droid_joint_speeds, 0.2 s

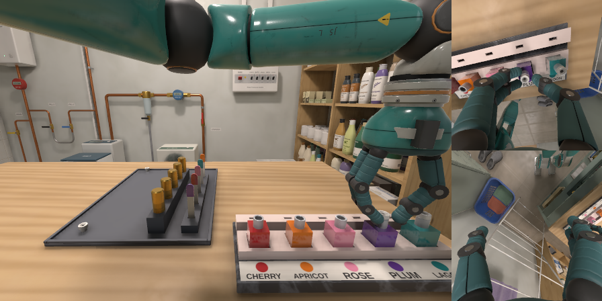R joints 156 -14 116 111 50 98 26, 329 -270 377, 0 0 -100, 0 100 0, 126, tips 0 -75 146, 12 74 147, -12 74 147. L joints 88 39 -71 82 -93 89 1, 510 79 85, 0 0 -100, 51 -86 0, 15, tips 0 17 146, 12 -16 147, -12 -15 146. Torso joints 481. Base. Head 45 14. Camera 174 66 237, 68 69 -25, 71 -70 0

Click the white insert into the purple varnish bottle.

[0.00, 0.00, 0.00, 0.00, 0.00, 0.00, 0.00, 0.00, 0.000, 0.000, 0.000, 0.000, 0.000, 0.000, 0.000, 0.000, 0.000, 0.06, 0.04, 0.04, 0.04, 0.06, 0.07, 0.01, 0.88, 0.000, 0.000, 0.000, 0.000, 0.000, 0.000, 0.000, 0.000, 0.000, 0.000, 0.000, 0.000, 0.00, 0.00, 0.00]
